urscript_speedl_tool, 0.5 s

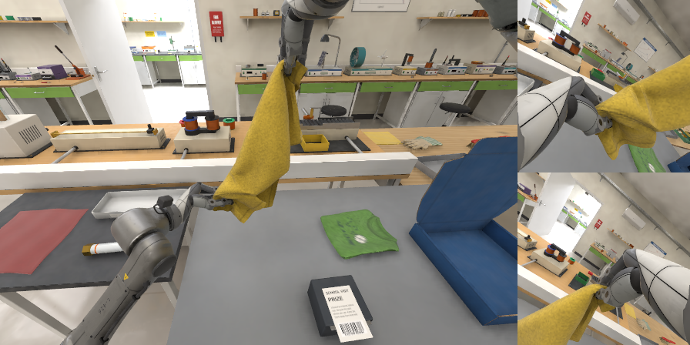R 59 63 455, -3 91 42, -7 -42 90, 0, tips 17 42 134, 26 54 136, 5 53 136, -11 52 132. L -88 400 429, 91 35 23, 24 3 -97, 0, tips 17 -40 135, 25 -54 136, 10 -56 137, -11 -51 131. Base. Head -3 35. Camera 642, 0 58 81, 100 0 0

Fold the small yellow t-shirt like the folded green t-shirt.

speedl(in_tool([-0.031, -0.019, 0.023, 0.00, 0.00, -0.04]), a=5) # right
rq_move(255) # right
set_thumb([0.000, 0.000, 0.000]) # right
set_index([0.000, 0.000, 0.000]) # right
set_middle([0.000, 0.000, 0.000]) # right
set_ring([0.000, 0.000, 0.000]) # right
speedl(in_tool([0.033, -0.022, -0.075, -0.10, -0.47, 0.07]), a=5) # left
rq_move(255) # left
set_thumb([0.000, 0.000, 0.000]) # left
set_index([0.000, 0.000, 0.000]) # left
set_middle([0.000, 0.000, 0.000]) # left
set_ring([0.000, 0.000, 0.000]) # left
set_base([0.000, 0.000, 0.000])
set_head([0.00, 0.00])
